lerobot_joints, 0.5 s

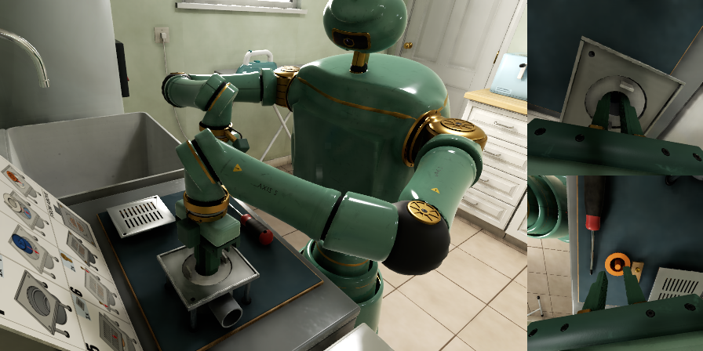R joints 98 29 -76 117 -134 128 111, 427 -91 96, 0 -1 -100, 94 35 0, 26. L joints 99 25 -80 88 127 -122 -66, 553 110 70, 1 2 -100, -17 99 2, 16. Torso joints 231. Base. Camera 754 494 499, -55 -68 -48, -81 59 8
{"right_j1.pos": 98.3, "right_j2.pos": 29.4, "right_j3.pos": -76.2, "right_j4.pos": 117.4, "right_j5.pos": -134.4, "right_j6.pos": 128.3, "right_j7.pos": 111.2, "right_grip.pos": 24, "left_j1.pos": 98.6, "left_j2.pos": 24.8, "left_j3.pos": -80.4, "left_j4.pos": 88.3, "left_j5.pos": 126.9, "left_j6.pos": -121.9, "left_j7.pos": -65.7, "left_grip.pos": 14, "t1.pos": 231.4, "forward.pos": 0.0, "left.pos": 0.0, "turn_left.pos": 0.0}

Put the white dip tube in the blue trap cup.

{"right_j1.pos": 98.2, "right_j2.pos": 29.5, "right_j3.pos": -76.2, "right_j4.pos": 117.3, "right_j5.pos": -134.4, "right_j6.pos": 128.2, "right_j7.pos": 111.1, "right_grip.pos": 24, "left_j1.pos": 96.7, "left_j2.pos": 24.7, "left_j3.pos": -80.3, "left_j4.pos": 88.2, "left_j5.pos": 124.4, "left_j6.pos": -120.7, "left_j7.pos": -66.6, "left_grip.pos": 18, "t1.pos": 231.4, "forward.pos": 0.0, "left.pos": 0.0, "turn_left.pos": 0.0}
